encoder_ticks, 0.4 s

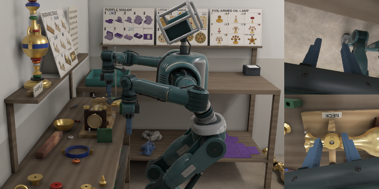R joints 92 26 -79 102 -86 102 -115, 421 -65 896, 0 -1 -100, -20 98 -1, 39. L joints 90 100 -81 131 -84 96 -149, 279 402 861, 0 0 -100, 0 -100 0, 40. Torso joints 257. Base. Camera 180 1933 1420, 3 -97 -25, -100 -3 1
3092,2340,1150,3212,1072,3206,744,39,3067,3190,1122,3537,1087,3143,353,40,257,0,0,2048

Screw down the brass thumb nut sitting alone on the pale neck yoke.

3093,2339,1149,3216,1069,3206,740,0,3067,3190,1122,3537,1087,3143,353,40,257,0,0,2048
